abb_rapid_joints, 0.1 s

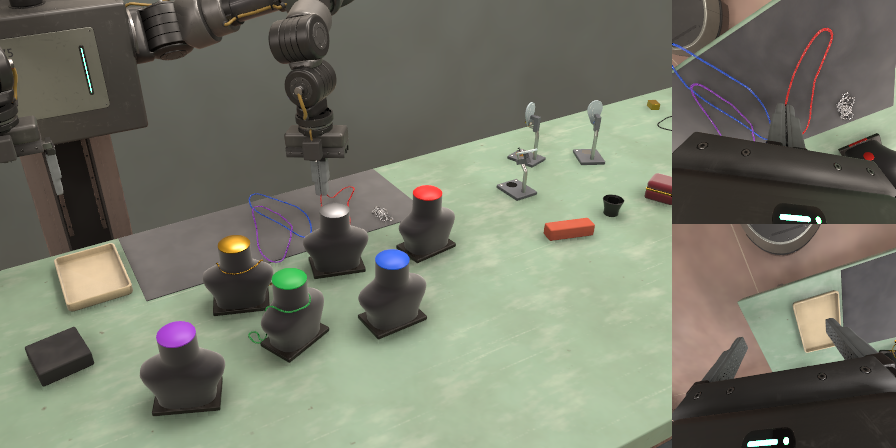R joints 143 3 -134 114 -34 35 -163, 449 -82 153, 0 0 -100, 0 100 0, 110. L joints 123 55 -129 109 -73 10 104, 484 435 52, 6 3 -100, 59 81 6, 0. Torso joints 642. Camera 1556 20 684, -79 32 -53, 40 92 -3
T_ROB_R: MoveAbsJ [143.1,3.2,-134.4,114.1,-34.1,34.7,-162.8], vmax, fine, tool0;
T_ROB_R: g_MoveTo 110.0;
T_ROB_L: MoveAbsJ [123.4,55.3,-128.8,109.1,-73.4,10.3,103.5], vmax, fine, tool0;
T_ROB_L: g_MoveTo 0.4;
Set_torso [642.2];

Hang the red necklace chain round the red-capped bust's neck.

T_ROB_R: MoveAbsJ [143.0,3.2,-134.5,114.2,-34.0,34.5,-162.8], vmax, fine, tool0;
T_ROB_L: MoveAbsJ [128.5,53.3,-128.1,110.3,-75.3,7.6,100.3], vmax, fine, tool0;
T_ROB_L: g_MoveTo 0.0;
